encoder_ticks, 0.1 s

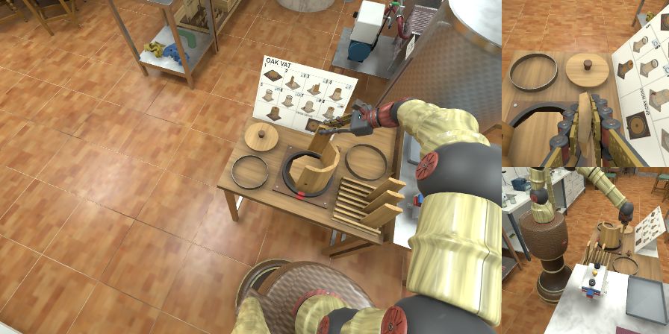R joints -6 11 65 52 51 63 53, 628 262 1019, -9 69 -72, 97 21 8, 14. Torso joints 288. Base. Camera 32 226 1758, 37 23 -90, 53 -85 0
1975,2179,2789,2642,2627,2770,2652,14,288,0,0,2048

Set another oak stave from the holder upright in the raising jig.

1976,2168,2804,2653,2635,2765,2625,0,288,0,0,2048
